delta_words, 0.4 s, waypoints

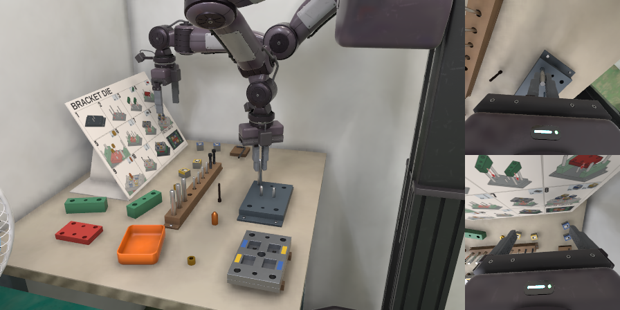R -211 343 1216, 0 100 0, 28 0 96, 110. L 71 452 974, -1 100 1, 97 0 24, 11. Camera 531, 0 39 92, 100 1 0

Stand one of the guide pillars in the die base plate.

R away 1 L right 1 down 1 near 2 tipnear 1 close 11
